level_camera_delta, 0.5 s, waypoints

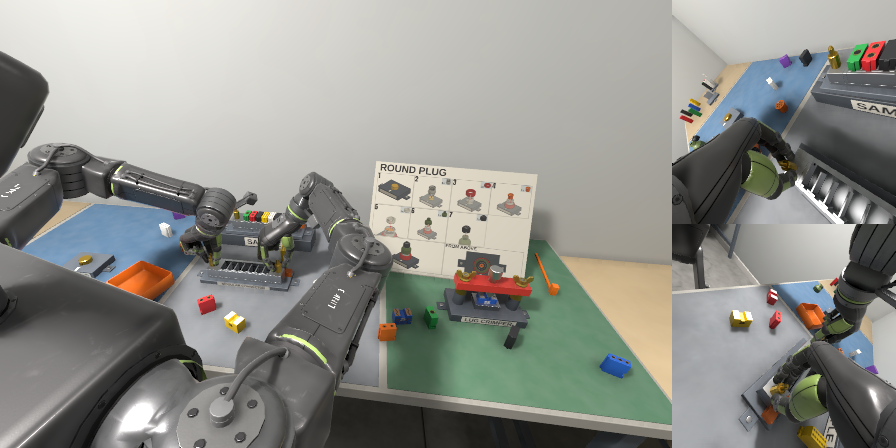R -139 517 639, -1 100 0, -97 -1 -23, 11, tips 15 30 124, 24 57 126, 7 57 125, -10 41 66, -21 39 60. L -314 518 663, 1 100 1, 80 0 -61, 11, tips 15 -30 124, 24 -56 125, 7 -57 126, -10 -40 66, -21 -39 59. Base. Camera 1463, 1 52 85, 100 -2 0

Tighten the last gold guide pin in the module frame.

R501500500500500500489t501512497i499496498m499494498r500500495l501501496 L500500500500500500489t501492498i499504499m499504498r500500497l500500497 B500500500
